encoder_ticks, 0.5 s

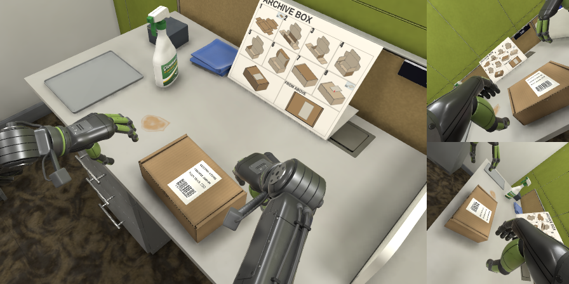R joints 87 43 -84 67 114 -63 -64, 611 -221 177, 20 -1 -98, 21 98 4, 59, tips 15 10 124, 21 84 125, 4 84 125, -12 85 122, -27 87 109. L joints 33 14 -44 131 -12 -101 43, 469 64 179, 42 0 -91, -91 0 -42, 59, tips 15 -9 125, 21 -84 126, 4 -84 125, -12 -84 121, -27 -87 109. Torso joints 357. Base. Camera 291 -443 781, 44 48 -76, 74 -67 1
3038,2538,1097,2807,3347,1333,1319,59,15,10,124,21,84,125,4,84,125,-12,85,122,-27,87,109,2421,2202,1544,3537,1915,902,2535,59,15,-9,125,21,-84,126,4,-84,125,-12,-84,121,-27,-87,109,357,0,0,2048

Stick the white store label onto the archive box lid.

done
